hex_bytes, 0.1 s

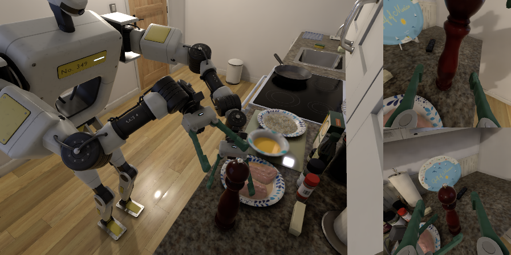R 107 413 389, 54 32 -78, -83 1 -56, 124. L 141 574 395, -15 42 -90, -99 0 16, 124. Camera 703, 2 63 78, 100 -3 0

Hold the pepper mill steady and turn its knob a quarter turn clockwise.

8028127388368047FD0008067FC736801800800000
